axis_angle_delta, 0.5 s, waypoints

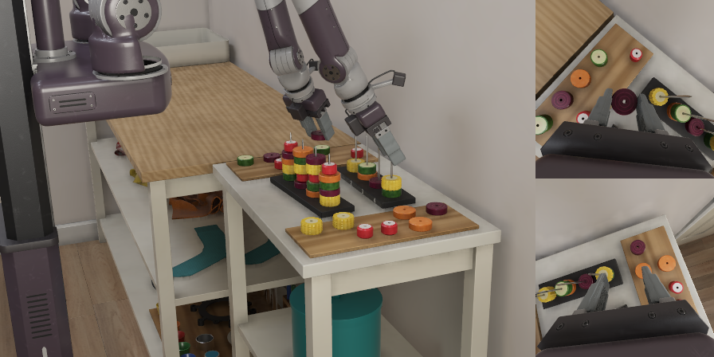R 584 -151 132, 50 -7 -86, -14 -99 0, 58. L 546 158 102, 44 25 -86, 49 -87 0, 43. Base. Camera -131 -1592 638, 28 90 -33, 95 -31 -4

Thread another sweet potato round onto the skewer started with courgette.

right position: 0.7 -4.6 -6.1; rotation: 0.04 0.07 -1.00 5.3
left position: 1.3 -3.2 2.8; rotation: -0.01 0.01 -1.00 22.5; gripper: 4.2
base: 0.0 0.0 0.0
